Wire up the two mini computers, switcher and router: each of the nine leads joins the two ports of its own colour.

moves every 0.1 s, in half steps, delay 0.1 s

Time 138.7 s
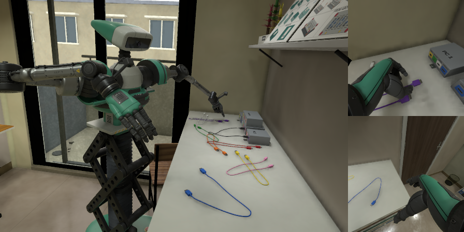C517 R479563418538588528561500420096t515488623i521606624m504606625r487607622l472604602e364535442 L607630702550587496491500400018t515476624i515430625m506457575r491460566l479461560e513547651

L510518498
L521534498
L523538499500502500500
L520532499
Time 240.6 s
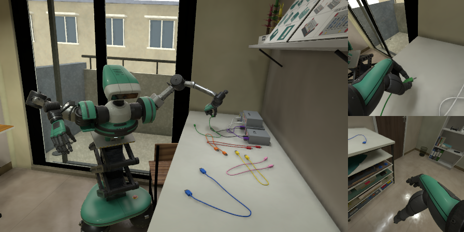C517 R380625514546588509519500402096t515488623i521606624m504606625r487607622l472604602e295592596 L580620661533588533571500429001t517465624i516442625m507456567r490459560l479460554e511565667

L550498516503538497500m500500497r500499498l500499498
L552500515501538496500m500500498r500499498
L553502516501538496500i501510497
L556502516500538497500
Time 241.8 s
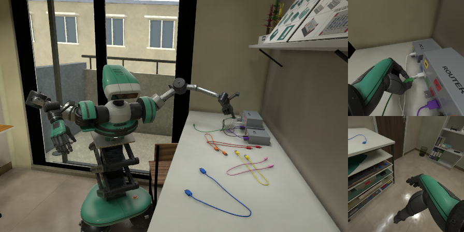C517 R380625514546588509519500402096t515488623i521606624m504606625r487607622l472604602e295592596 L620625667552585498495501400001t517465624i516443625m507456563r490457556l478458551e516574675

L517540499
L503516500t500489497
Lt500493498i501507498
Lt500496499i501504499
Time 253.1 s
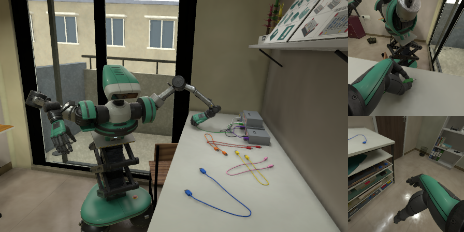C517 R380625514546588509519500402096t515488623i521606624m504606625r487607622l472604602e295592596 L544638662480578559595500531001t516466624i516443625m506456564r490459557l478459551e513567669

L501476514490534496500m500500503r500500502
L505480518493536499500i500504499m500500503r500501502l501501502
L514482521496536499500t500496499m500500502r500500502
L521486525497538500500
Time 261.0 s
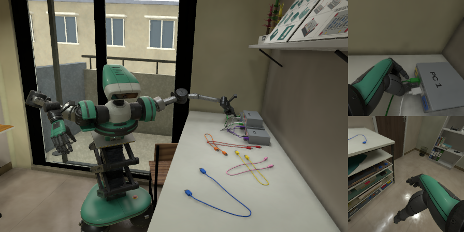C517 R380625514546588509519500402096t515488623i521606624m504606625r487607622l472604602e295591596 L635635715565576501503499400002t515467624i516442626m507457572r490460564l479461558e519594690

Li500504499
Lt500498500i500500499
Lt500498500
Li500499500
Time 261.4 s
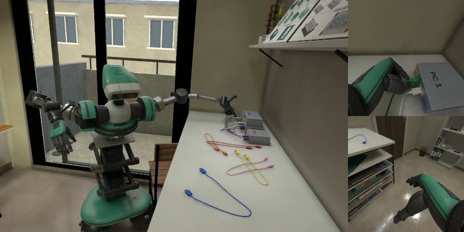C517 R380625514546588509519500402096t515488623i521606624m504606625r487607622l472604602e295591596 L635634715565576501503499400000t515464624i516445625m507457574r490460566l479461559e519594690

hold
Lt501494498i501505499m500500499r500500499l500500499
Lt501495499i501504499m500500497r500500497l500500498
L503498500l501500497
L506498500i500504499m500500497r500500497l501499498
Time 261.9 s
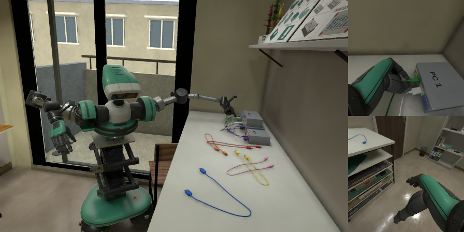C517 R380625514546588509519500402096t515488623i521606624m504606625r487607622l472604602e295591596 L635634715565576501503499400000t515462624i516445625m507457573r490460565l478461558e519594690

L506500500500498500500t501495499m500500497r500499498l501499498
L506500500500494500500t502494498i501506498
L507500498500492500500t503487496i502512496r500499498l500500499
L507502498500492500500t505479491i504520491m500499498r500499498l500500498
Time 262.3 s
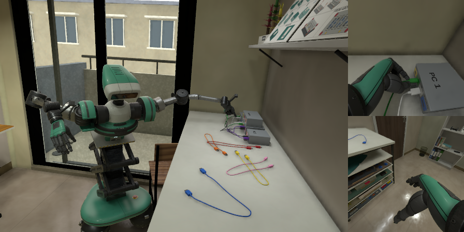C517 R380625514546588509519500402096t515488623i521606624m504606625r487607622l472604602e295591596 L636634715565576503505499400000t512462624i516445625m507457569r490459562l479460555e521596689

L507500498500492500500t506472487i505527486m500500497r500500497
L508502497500492500500t507470486i506529485m500500497r500499497l500499498
L507504498501494499500m500500497l500499498
L507508498500496497500r500499498
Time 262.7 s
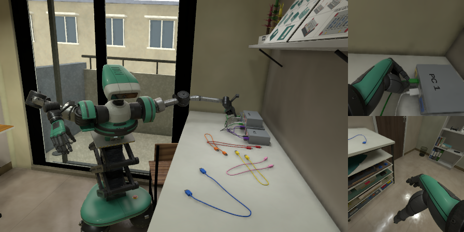C517 R379625514546588509519500402096t515488623i521606624m504606625r487607622l472604602e295591596 L636634714564576507512500401000t511459623i516446625m507456566r490458558l478459553e523598686

Lt508471486i506529484m500499498r500499498l500499498
L508506500
hold
hold
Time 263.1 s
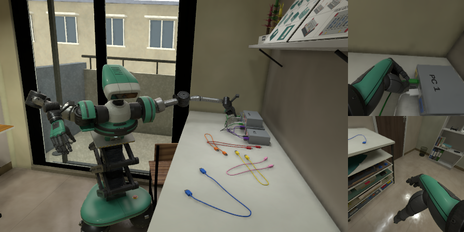C517 R379625514546588509519500402096t515488623i521606624m504606625r487607622l472604602e295591596 L636634714565576509513500401000t510459623i516446625m507455563r490457556l478458551e524599685

L510506498
L511504497
hold
Lt508473487i506528485
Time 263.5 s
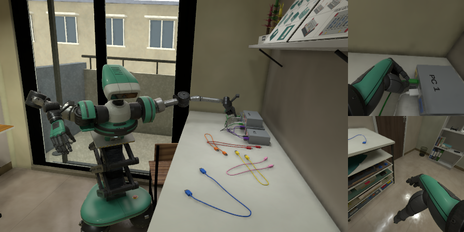C517 R379625514546588509519500402096t515488623i521606624m504606625r487607622l472604602e295591596 L636634714564576509514500401000t510459623i516446625m507455563r490457556l478458551e524599684

L510506498t507478491i504523489
L510506498500502500500t506483494i503518492m500500501r500500501l501501501
Lt506489496i502512495m500500502r500500502l501501502
Lt505494498i499507497m500501503r500501503l501501503
Lt507493498i496508497m500501504r500501503l500501503
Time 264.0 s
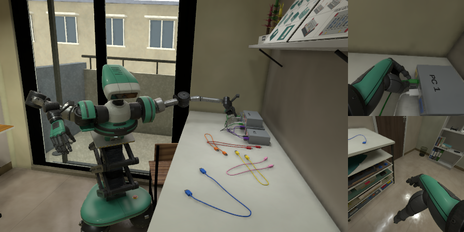C517 R379625514546588509519500402096t515488623i521606624m504606625r487607622l472604602e295591596 L637633714564576509514500401000t509459623i522446626m507455564r490458557l479459552e524599684

Lt509491498i500510496
Lt509490498i501512496
L506506497t509489498r500500501
L503504497499510499500t509493498i501508497m500500502r500500502l501500501
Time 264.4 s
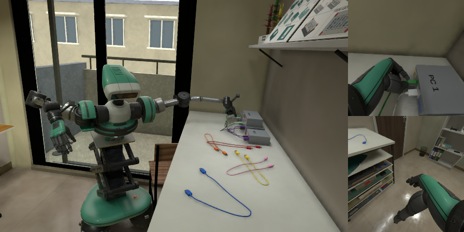C517 R379625514546588509519500402096t515488623i521606624m504606625r487607622l472604602e295591596 L637633714564576509513500401000t507460623i517445626m507456568r490459560l478460555e524599684

L500504500499518499500t509501500i500500499m499500504r500501503l501501503
R501498501 L496506504500518500500t508508501i499494500m499500505r500502504l500501504
L494506503500510500500t508508501i498492500m500500504l500501504
Lt507508501i498493500r500500502l500500502
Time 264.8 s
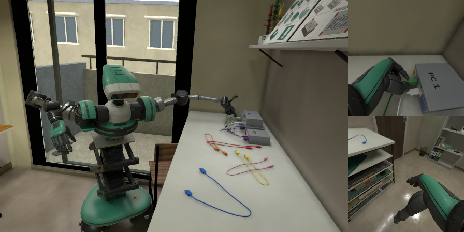C517 R380625514546588509519500402096t515488623i521606624m504606625r487607622l472604602e295591596 L636634715565576502503500400001t511465624i516442625m506456573r490460564l479461558e521597689

L500500500t505505500i499497500m500500501
L499494501t503503500
L494482500
L489460500500500503500t500501501
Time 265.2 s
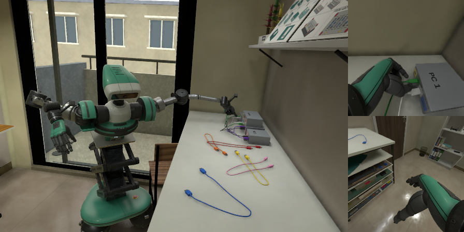C517 R380625514546588509519500402096t515488623i521606624m504606625r487607622l472604602e295591596 L636633715565576501503500400009t517470624i515437625m506456574r490460566l479461559e520596690

L479428505499500507500t498499500
L466410501500498511500t498504500i500494500
L449410488500496511500t499506500i500493500
L435424473499492510500t499505500
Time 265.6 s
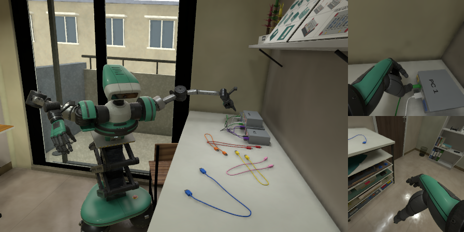C517 R380625514546588509519500402096t515488623i521606624m504606625r487607622l472604602e295591596 L630618715561579502504500400012t516472624i515434625m506456574r490460566l479461559e517589691

L425440463499488510500
L431460463499488507500e460460514
L460482479499494504500
hold
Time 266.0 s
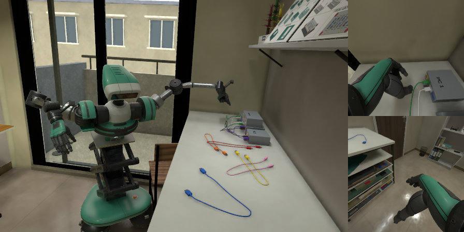C517 R380625514546588510519500402096t515488623i521606624m504606625r487607622l472604602e295591596 L615607708557582506511500401018t515476624i515431625m506456574r490460566l479461559e508578694

hold
hold
hold
hold
L501498499
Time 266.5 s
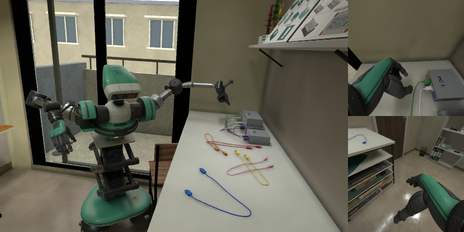C517 R380625514546588509519500402096t515488623i521606624m504606625r487607622l472604602e295592596 L615607708556583506511500401018t515476624i515431625m506456574r490460566l479461559e507577694

L501498499
hold
hold
B501498500
B505492500
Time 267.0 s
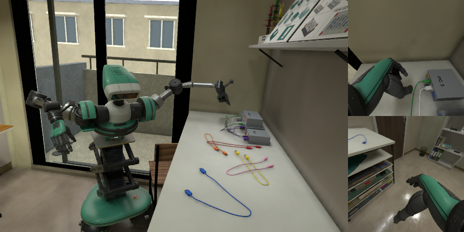C517 R380625514546588509519500402096t515488623i521606624m504606625r487607622l472604602e295592596 L615607708556583506511499401018t515476624i515431625m506456574r490460566l479461559e507577694

L499498499 B511481500
B518469500
B524459500
B528453500
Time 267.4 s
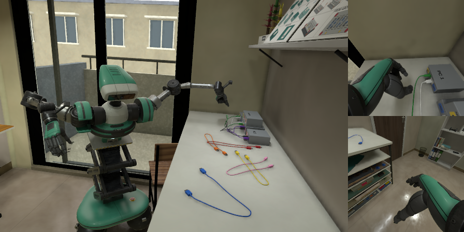C517 R375625505546588509519500402096t515488623i521606624m504606625r487607622l472604602e291592588 L610608699556583506511499401018t515476624i515430625m506456574r490460566l479461559e503577686

B531448500
B532446500
B531447501
B529450501
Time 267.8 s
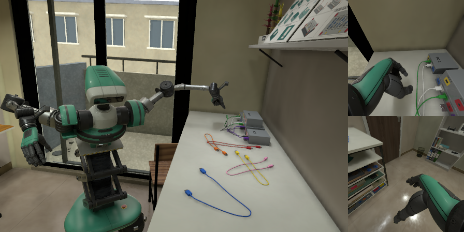C517 R362625481546588509519500402096t515488623i521606624m504606625r487607622l472604602e279592565 L597607675556583506511500401018t515476624i515430625m506456574r490460566l479461559e491577664

B527455500
B522463500
B516472500
B510483500
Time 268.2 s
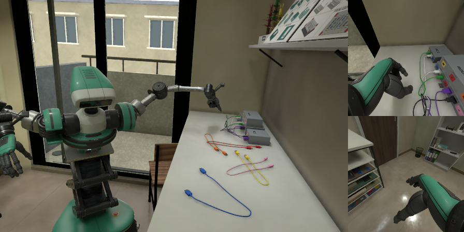C517 R352626461546588510520501402096t515488623i521606624m504606625r487607622l472604602e269592545 L587606656556583506512500401018t515476624i515430625m506456574r490460566l479461559e481577644

hold
B503501502
B508502506
B514502511
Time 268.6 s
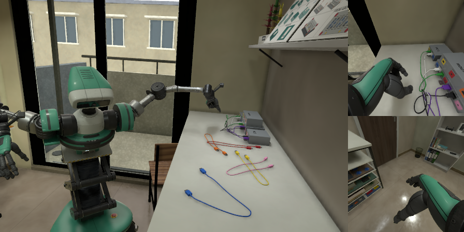C517 R352625459546588509520500402096t515488623i521606624m504606625r487607622l472604602e267592540 L586607654556583506512499401018t515476624i515430625m506456574r490460566l479461559e478577639

B519503515
B523504518
B528505522
B531506525
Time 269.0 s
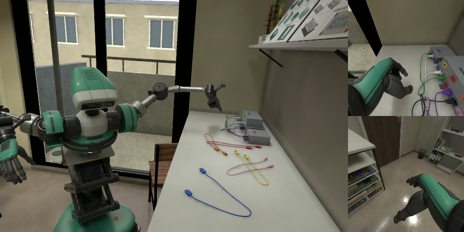C517 R364625451546588512525500403096t515488623i521606624m504606625r487607622l472604602e274592530 L589607657555583509517500401018t515476624i515430625m506456574r490460566l479461559e482577638

B535507528
B538508530
B541508532
B542509534
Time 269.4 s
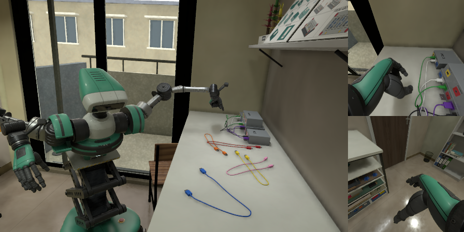C517 R388625440544588516533500406096t515488623i521606624m504606625r487607622l472604602e290592512 L593607665555583514525499403018t515476624i515430625m506456574r490460566l479461559e488577636

B544509535
B544509535
B545509535
B544509536
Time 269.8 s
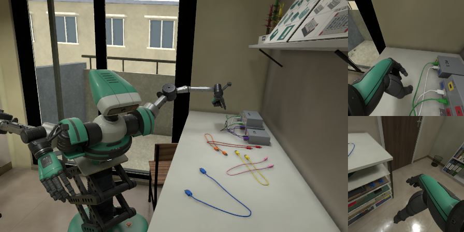C517 R417625429542588520543500410096t515488623i521606624m504606625r487607622l472604602e313592490 L598607674553583519535500406018t515476624i515430625m506456574r490460566l479461559e496577635

B543509535
B542509533
B540508531
B537507529
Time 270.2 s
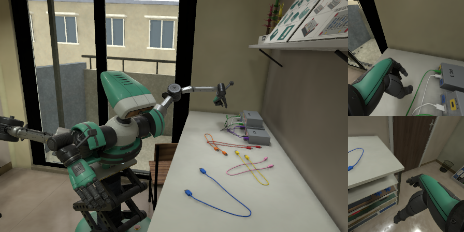C517 R447625421540588525552500414096t515488623i521606624m504606625r487607622l472604602e337592471 L602607684550583525545499410018t515476624i515430625m506456574r490460566l479461559e505577634

B533507527
B530506524
B526505521
B521504517
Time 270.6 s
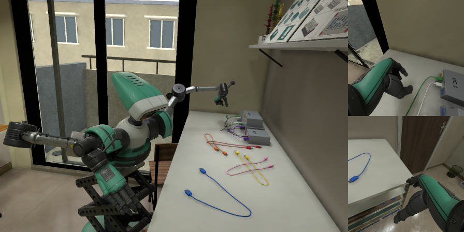C517 R471625418538588528558500419096t515488623i521606624m504606625r487607622l472604602e358592458 L604607691548583528551499414018t515476624i515430625m506456574r490460566l479461559e511577634

B516503513
B511502509
B506501505
hold
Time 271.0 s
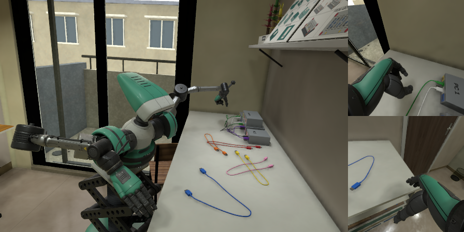C517 R481625416537588529561500421096t515488623i521606624m504606625r487607622l472604602e369592452 L605607695547583530555500416018t515476624i515430625m506456574r490460566l479461559e514577634

hold
hold
R499490501e497494500 L499492501e499488499
R499476501e494480497 L499478501499500499500e496468496
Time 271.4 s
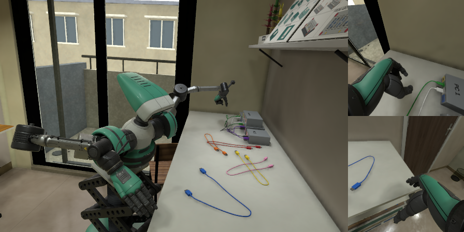C517 R481625417537588529561500421096t515488623i521606624m504606625r487607622l472604602e369592452 L604607695547583530555499416018t515476624i515430625m506456574r490460566l479461559e515577634

R497462500499500499500e491462495 L494462503e494448497
R496452502e491452492 L493454502e496440499
R497444503e493450490 L496446502e499438499
R499450501500500500500e495450490 L500450500e499444499
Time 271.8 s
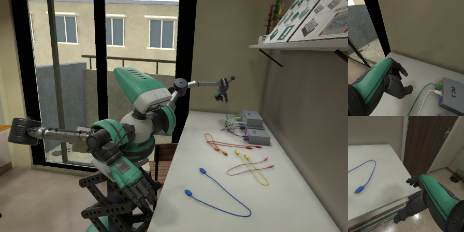C517 R480615417538588528561499421096t515488623i521606624m504606625r487607622l472604602e368585451 L604598696548583530555498416018t515476624i515430625m506456574r490460566l479461559e514568634

R501458499e495452490 L500456500500500500500e499450501
R501460499e495454490 L500460500e497454503
R501460501e495456490 L500460500e500454503
R500460500e497456492 L500460500e500454503
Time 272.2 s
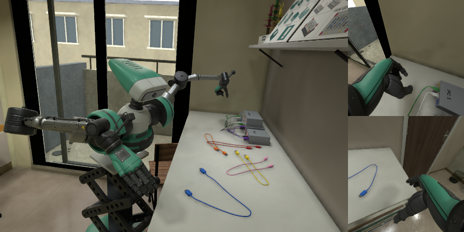C517 R480605417537588529561500421096t515488623i521606624m504606625r487607622l472604602e367575448 L604588696548583530555498416018t515476624i515430625m506456574r490460566l479461559e513556634

R500464500e495456493 L500464500e500456503
R500464500e497458492 L501464499e501456501
R500464500e497458492 L501464499e501456501
R501462499e498456493 L501462499e501456501
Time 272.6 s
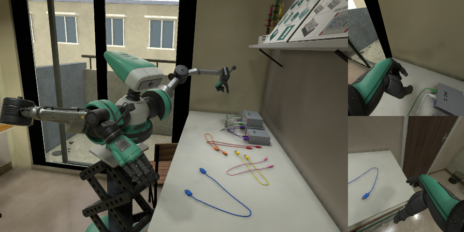C517 R481597417537588529561499421096t515488623i521606624m504606625r487607622l472604602e366565446 L604580696548583530555498416018t515476624i515430625m506456574r490460566l479461559e513546634

R501464499e500458492 L503462500e503456500
R501468499e500458492 L503466500501500501500e504456498
R501476499501500501500e500456492 L501474499e503458500
Re501472496 L501488499e503472497
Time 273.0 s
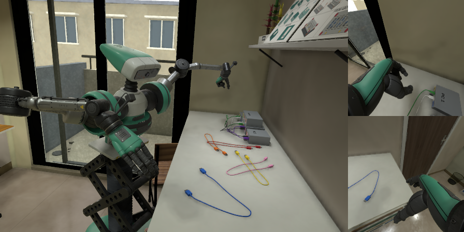C517 R481590416537588529562500421096t515488623i521606624m504606625r487607622l472604602e366556444 L604572695547583530555499416018t515476624i515430625m506456574r490460566l479461559e514537634

L501498499
R503502500
R503496500
hold
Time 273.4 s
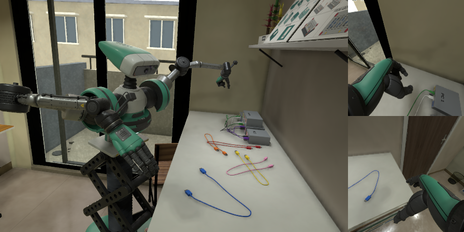C517 R481590416537588529562501421096t515488623i521606624m504606625r487607622l472604602e366553444 L605572695547583530555499416018t515476624i515430625m506456574r490460566l479461559e514533634

hold
hold
L500498500 B500500499
B500500496
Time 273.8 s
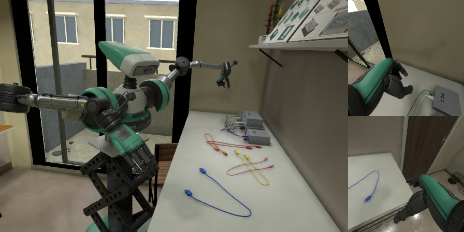C517 R481589416537588529561500421096t515488623i521606624m504606625r487607622l472604602e366553444 L604571695547583530555499416018t515476624i515430625m506456574r490460566l479461559e514533634

B500500494
B501500493
B501500492
B500501490
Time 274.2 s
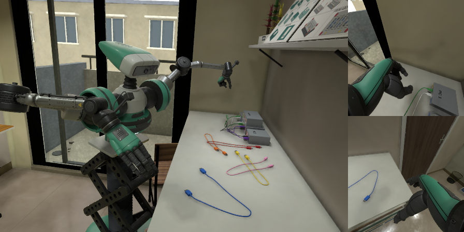C517 R479589416537588528560500420096t515488623i521606624m504606625r487607622l472604602e365553445 L607571692548583529553499415018t515476624i515430625m506456574r490460566l479461559e516533632

B500501488
B500500487
B501500486
B501500485
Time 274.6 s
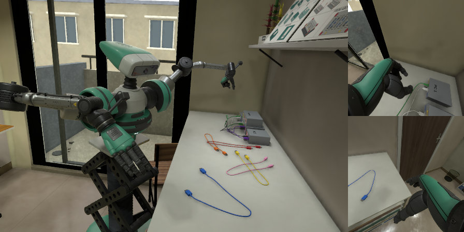C517 R475589414538588527557500418096t515488623i521606624m504606625r487607622l472604602e362553447 L613571686549583528550499413018t515476624i515430625m506456574r490460566l479461559e519533630

B501500484
B500500483
B500501483
B500501483
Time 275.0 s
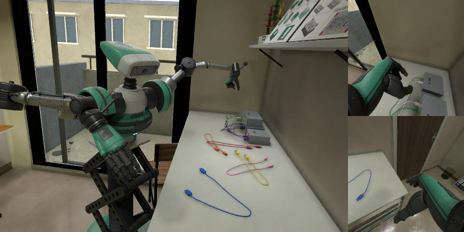C517 R469589413539588525554500416096t515488623i521606624m504606625r487607622l472604602e357553451 L619571678550583526546499411018t515476624i515430625m506456574r490460566l479461559e523533626

B501501483
B501500482
B501500482
B500500483
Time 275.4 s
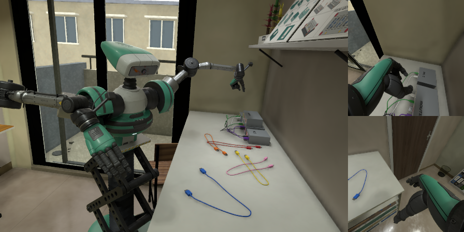C517 R462589411541588523548500412096t515488623i521606624m504606625r487607622l472604602e353553456 L627571667552583522541499409018t515476624i515430625m506456574r490460566l479461559e528533621

B500501484
B500500485
B501500486
B501500487
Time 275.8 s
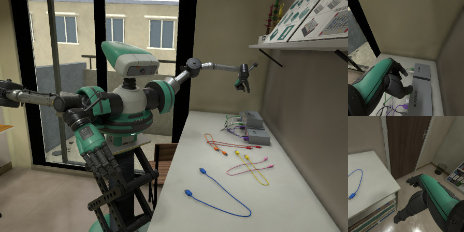C517 R455589410542588521544500410096t515488623i521606624m504606625r487607622l472604602e349553460 L633571658553583520537499407018t515476624i515430625m506456574r490460566l479461559e532533617

B501501488
B500500490
B500500491
B500500493
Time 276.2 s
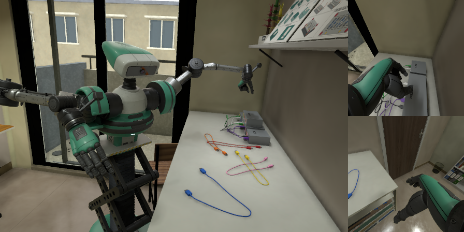C517 R451589410543588520541500409096t515488623i521606624m504606625r487607622l472604602e346553463 L637571651553583518533499406018t515476624i515430625m506456574r490460566l479461559e535533613

B500501494
B500500496
hold
hold
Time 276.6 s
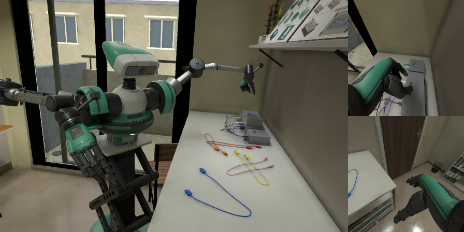C517 R449589410543588519540500408096t515488623i521606624m504606625r487607622l472604602e345553465 L639571648553583517532499405018t515476624i515430625m506456574r490460566l479461559e536533611

hold
hold
hold
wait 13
L474504487500508500500t500498500i500501500
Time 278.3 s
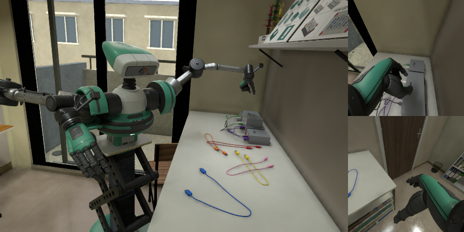C517 R449589409543588519540500408096t515488623i521606624m504606625r487607622l472604602e345553465 L639571648554583517532499405018t515476624i515430625m506456574r490460566l479461559e536533611

L451510471500516503500t501492499i501507499m500500499r500500499l500500499
L437518450500518503500t500498500i500502500m500501500r500500501l501500500
L439530430499518504500t500495499i500504499r499500500e440476526
L449538417499516504500t501489497i501510497m500500497r500499498l500500498e457494526
